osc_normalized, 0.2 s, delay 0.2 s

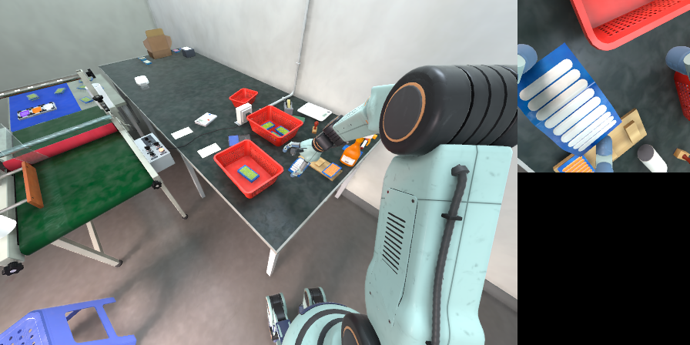R 556 -31 179, 36 32 -88, 91 -35 24, 117, tips 0 -68 147, 56 32 147, -58 34 147. Base. Head -7 50. Camera 51 200 734, 64 -8 -77, -13 -99 0

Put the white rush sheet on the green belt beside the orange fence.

[-0.172, 0.236, 0.062, 0.007, -0.010, 0.041, -0.64, 0.000, 0.000, 0.000, 0.000, 0.000, 0.000, 0.000, 0.000, 0.000, 0.000, 0.000, 0.000, 0.000, 0.000]
